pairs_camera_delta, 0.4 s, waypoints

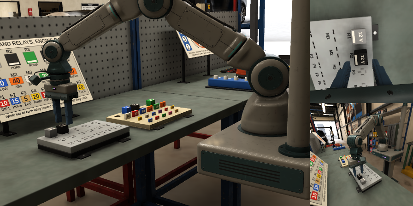R -296 54 1251, 5 98 22, -79 -9 60, 43. Base. Camera 1247, -4 -98 -22

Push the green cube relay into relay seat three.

position x=+78 y=-39 z=+114 rotation rx=-0.1 ry=+0.0 rz=+0.0 | base forward=+0 left=+0 turn_left=+0.0
